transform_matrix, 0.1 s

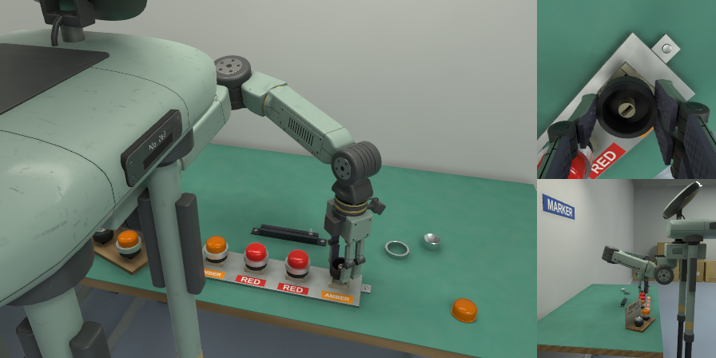R 366 -378 60, 0 1 -100, -74 -67 -1, 47. Base. Camera -377 -400 716, 83 20 -52, 24 -97 1
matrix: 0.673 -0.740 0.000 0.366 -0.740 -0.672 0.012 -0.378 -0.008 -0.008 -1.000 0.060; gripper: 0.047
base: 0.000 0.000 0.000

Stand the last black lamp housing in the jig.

matrix: 0.677 -0.736 0.000 0.367 -0.736 -0.677 0.009 -0.379 -0.006 -0.006 -1.000 0.058; gripper: 0.039
